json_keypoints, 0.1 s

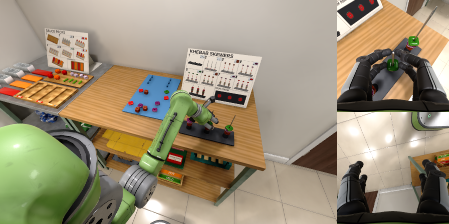R 369 -438 759, 0 0 -100, 0 100 0, 126, tips 18 -74 147, 18 74 147, -18 74 147, -18 -74 147. L 605 73 963, 56 -43 -71, -62 -79 -1, 5, tips 18 10 145, 18 -10 144, -18 -21 146, -18 21 146. Base. Head 29 46. Camera 103 38 1492, 61 33 -72, 48 -88 0
{"right": {"points": [369.2, -438.5, 879.2, 369.0, -511.3, 759.1, 369.0, -365.2, 759.3], "thumb": [18.4, -73.8, 146.7], "index": [18.4, 73.7, 146.7], "middle": [-18.4, 73.7, 146.7], "ring": [-18.4, -73.7, 146.7]}, "left": {"points": [537.8, 125.2, 1047.7, 596.9, 63.7, 962.5, 612.2, 83.1, 962.6], "thumb": [18.4, 10.5, 144.7], "index": [18.4, -10.2, 143.6], "middle": [-18.4, -20.7, 146.3], "ring": [-18.4, 21.1, 146.1]}, "base": [0.0, 0.0, 0.000], "head": [0.498, 0.801]}

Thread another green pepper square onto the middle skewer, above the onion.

{"right": {"points": [369.2, -438.2, 879.3, 369.0, -511.2, 759.2, 369.0, -365.1, 759.3], "index": [18.4, 73.6, 146.7], "middle": [-18.4, 73.6, 146.7]}, "left": {"points": [537.5, 125.1, 1048.1, 589.9, 55.0, 962.7, 618.5, 91.5, 963.0], "thumb": [18.4, 25.5, 146.7], "index": [18.4, -25.2, 146.6], "middle": [-18.4, -25.7, 146.3], "ring": [-18.4, 26.1, 146.1]}, "base": [0.0, 0.2, 0.000], "head": [0.496, 0.800]}
